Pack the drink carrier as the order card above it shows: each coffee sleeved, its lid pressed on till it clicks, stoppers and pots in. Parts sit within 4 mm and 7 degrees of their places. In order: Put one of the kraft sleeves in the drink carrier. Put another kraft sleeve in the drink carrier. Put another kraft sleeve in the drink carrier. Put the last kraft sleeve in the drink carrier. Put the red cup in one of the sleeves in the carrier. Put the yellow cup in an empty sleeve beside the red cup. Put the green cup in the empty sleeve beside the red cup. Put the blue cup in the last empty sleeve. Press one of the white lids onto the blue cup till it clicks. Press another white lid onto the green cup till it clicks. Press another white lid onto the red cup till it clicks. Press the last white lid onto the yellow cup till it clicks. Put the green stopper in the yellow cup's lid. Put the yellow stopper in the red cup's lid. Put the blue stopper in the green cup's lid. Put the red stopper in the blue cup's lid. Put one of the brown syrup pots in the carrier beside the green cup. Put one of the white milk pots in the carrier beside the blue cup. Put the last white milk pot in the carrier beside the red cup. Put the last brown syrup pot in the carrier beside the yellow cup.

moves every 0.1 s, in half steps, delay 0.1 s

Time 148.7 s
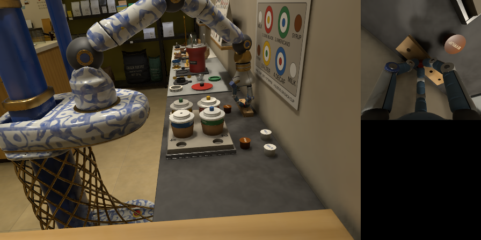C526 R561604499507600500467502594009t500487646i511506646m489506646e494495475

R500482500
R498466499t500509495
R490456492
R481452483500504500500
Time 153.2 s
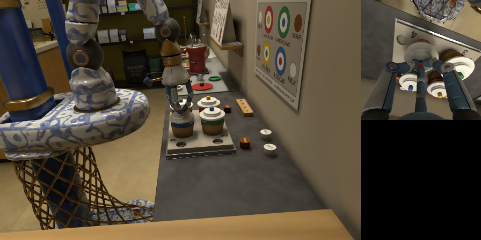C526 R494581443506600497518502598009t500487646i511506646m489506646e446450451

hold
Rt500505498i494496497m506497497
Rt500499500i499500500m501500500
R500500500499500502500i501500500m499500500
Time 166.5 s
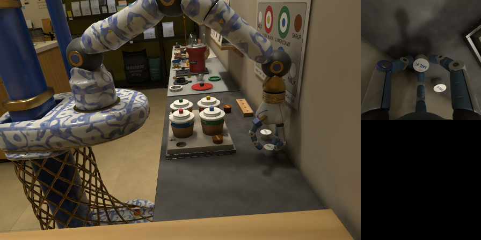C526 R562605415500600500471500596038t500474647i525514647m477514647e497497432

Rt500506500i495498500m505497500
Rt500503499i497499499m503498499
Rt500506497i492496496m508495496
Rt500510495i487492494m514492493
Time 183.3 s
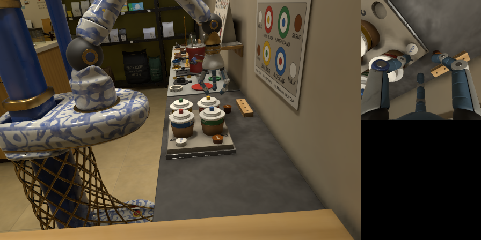C526 R529584493500600500593500536050t500467647i529517647m471516647e467467481

R556556535500526500500
R549556530501520498500
R532546518503512499500
R514534507
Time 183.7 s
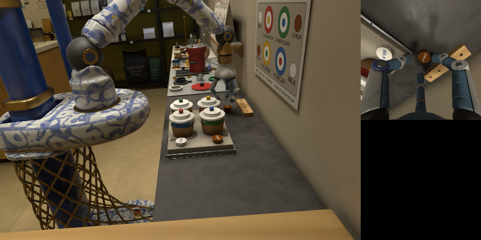C526 R540596500499600499598501520050t500467647i529517647m471516647e478481489

R506518502501502496500
hold
hold
hold
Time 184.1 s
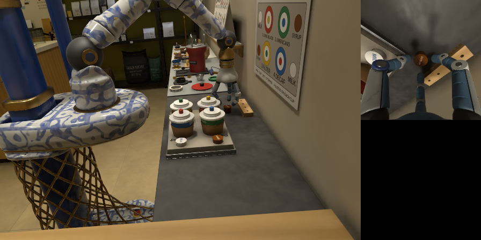C526 R542600501500600500598500518050t500467647i529517647m471516647e480485489

hold
R500512500
R500526500
R500526500
R500516500
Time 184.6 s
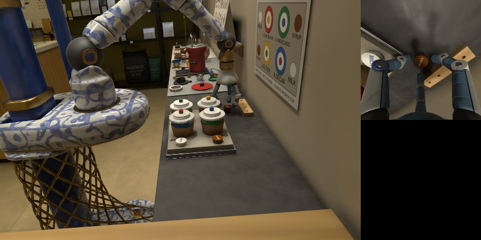C526 R542603501500600500598500518050t500467647i529517647m471516647e482486490

R500508500
hold
hold
hold
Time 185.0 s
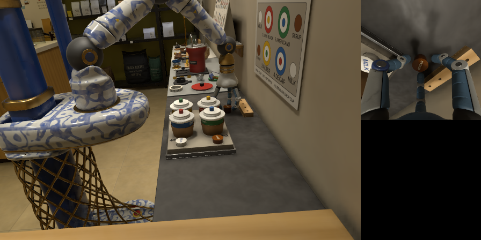C526 R542605501500600500598500518050t500467647i529517647m471516647e482488490

Rt500505500i495497500m505498500
hold
Rt500505500m505497500
Rt500505500i495497500m505497500
Rt500505500i495497500m505497500
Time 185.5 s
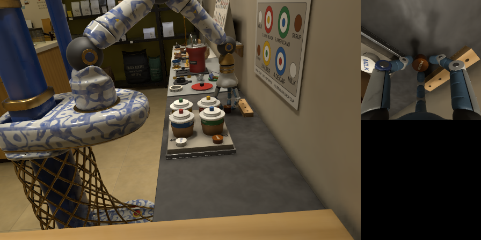C526 R542605501500600500598500518040t500472647i524514647m476514647e482488490

Rt500505500i495497500m505497500
Rt500505500i495497500m505497500
Rt500503499i496497498m505497498
Rt500507497i491494495m510494495
Rt500511495i486492492m515491492
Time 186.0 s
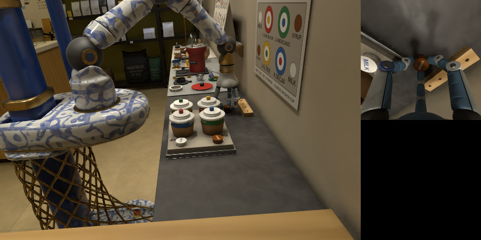C526 R542605501501600500598500518032t500476647i521512648m479512648e482488490

R500490500
R500474500t500511495
R494456498i487493494
R486442497499498502500
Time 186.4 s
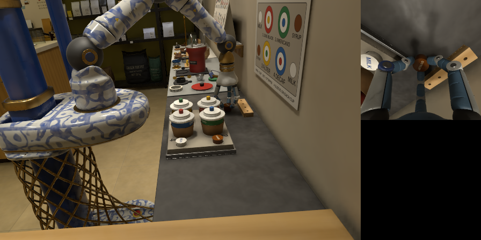C526 R542603501500600500598500518030t500477647i520511646m480511647e481486490

R475444493499494502500
R462456489500492500500
R444468484500488500500e459454490
R426476482499480502500e452450487
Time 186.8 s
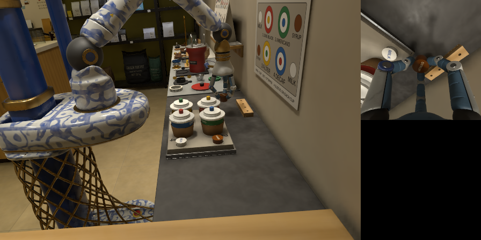C526 R536591499501600500598499522029t500477646i520512646m481511646e475476487

R412480479499474502500
R406482477499472502500
R402482476499470502500
R402484476499470502500
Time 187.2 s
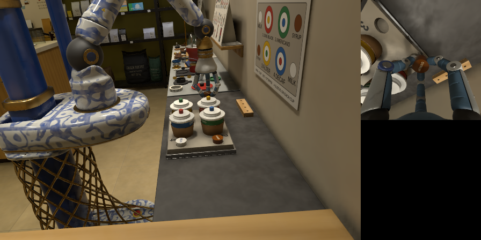C526 R518586494501600500592499539029t500477646i519512646m481511646e463464482

R410492479499474502500
R422504481499480502500
R438520484499484504500i489492495m512492494
R455534488499490504500
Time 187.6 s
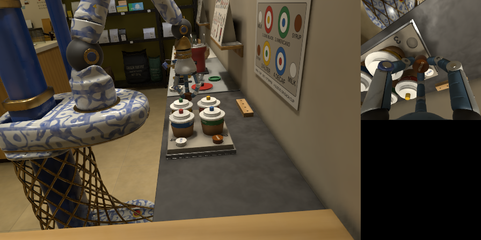C526 R498585489501600501582499557029t500477646i519512646m481511646e452456475

R473540493499496502500
R487538495500498500500
R494526498
R498510499
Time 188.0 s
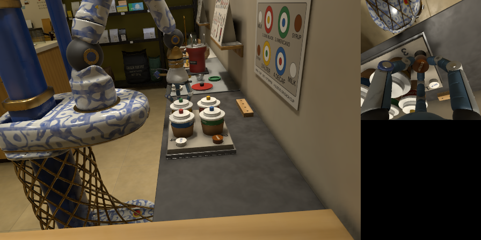C526 R491593487500600500579500561029t500477646i520511646m481511646e456458476

hold
hold
R500500500
hold
hold
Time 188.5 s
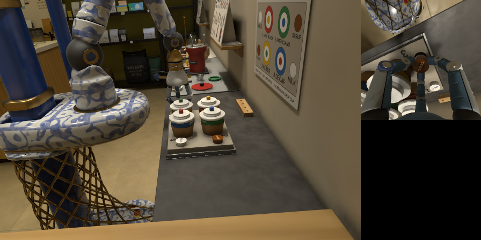C526 R491595487500600500579500561029t500477646i520511646m481511646e457459477

hold
R500504500
R500508500
R501508498
R501508498
R500510500
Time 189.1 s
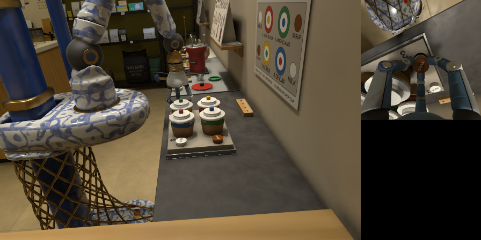C526 R491596487500600500579500561029t500477646i520511646m481511646e458460477

R500510500i489492495m512491494
R500508500
R500508500
R500508500
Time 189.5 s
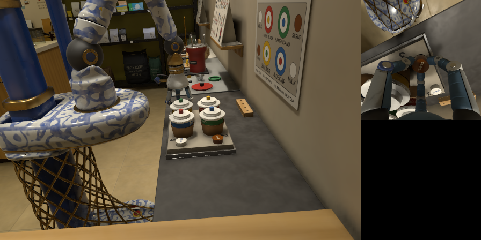C526 R491598487500600500579500561029t500477646i520511646m481511646e460461478

R500510500
R500510500
R500508500
hold
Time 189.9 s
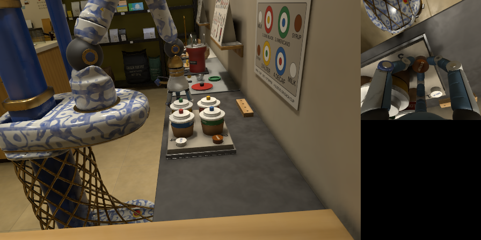C526 R491601487500600500579500561029t500477646i520511646m481511646e462462478

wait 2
Rt500506498i495496498m506495497
Rt500501500i499500500m501500500
Rt500499500i501500500m499500500
Rt500498500i501501500m499501500
